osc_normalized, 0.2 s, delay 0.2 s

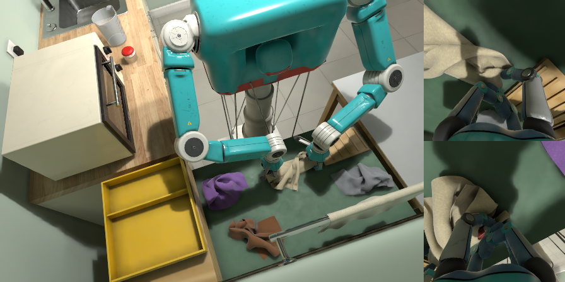R 324 -63 764, 0 1 -100, -100 -4 0, 16, tips 0 -9 114, -17 0 79, 0 20 123, 11 0 102. L 342 112 765, 0 0 -100, -100 7 0, 38, tips 0 23 119, -18 0 77, 0 -28 123, 11 0 98. Base. Camera 670 -264 1773, -48 0 -88, 25 96 -14

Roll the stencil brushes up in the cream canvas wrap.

[-0.009, -0.020, 0.027, 0.000, 0.000, 0.000, 0.75, 0.000, 0.000, 0.000, 0.000, 0.000, 0.000, 0.000, 0.000, 0.000, 0.000, 0.000, 0.000, 0.000, 0.000, 0.000, 0.000, 0.000, 0.000, 0.40, 0.000, 0.000, 0.000, 0.000, 0.000, 0.000, 0.000, 0.000, 0.000, 0.000, 0.000, 0.000, 0.000, 0.000, 0.000]
